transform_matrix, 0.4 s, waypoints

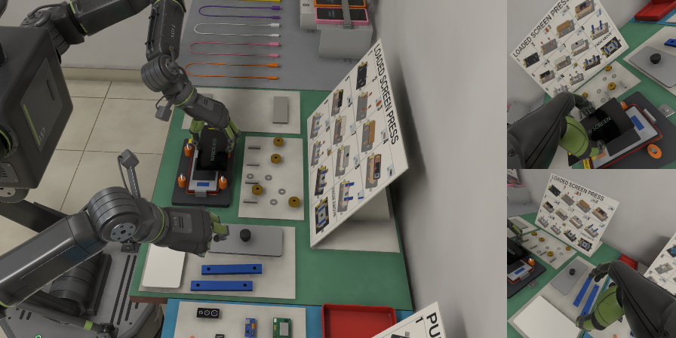R 467 -298 153, -7 33 -94, 98 20 0, 76, tips 15 2 124, 24 92 126, 6 92 126, -10 40 66, -21 39 59. L 469 20 78, 0 0 -100, -100 -1 0, 55, tips 16 -12 124, 23 -82 125, 6 -83 126, -10 -42 56, -22 -41 51. Base. Camera 607 -860 934, -3 69 -73, 100 6 1
right matrix: -0.185 0.980 -0.069 0.467 0.924 0.197 0.327 -0.298 0.334 -0.003 -0.943 0.153; gripper: 0.076; thumb: 0.015 0.002 0.124; index: 0.024 0.092 0.126; middle: 0.006 0.092 0.126; ring: -0.010 0.040 0.066; little: -0.021 0.039 0.059
left matrix: 0.015 -1.000 0.004 0.469 -1.000 -0.015 0.001 0.020 -0.001 -0.004 -1.000 0.078; gripper: 0.055; thumb: 0.016 -0.012 0.124; index: 0.023 -0.082 0.125; middle: 0.006 -0.083 0.126; ring: -0.010 -0.042 0.056; little: -0.022 -0.041 0.051
base: 0.000 0.000 0.000

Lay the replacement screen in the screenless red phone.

right matrix: -0.185 0.980 -0.068 0.467 0.924 0.197 0.327 -0.298 0.334 -0.003 -0.943 0.153; middle: 0.006 0.093 0.126; ring: -0.010 0.040 0.067
left matrix: 0.016 -1.000 -0.004 0.451 -1.000 -0.016 0.004 -0.005 -0.004 0.003 -1.000 0.072; gripper: 0.040; thumb: 0.016 -0.019 0.125; middle: 0.006 -0.077 0.125; ring: -0.011 -0.042 0.056; little: -0.021 -0.041 0.051
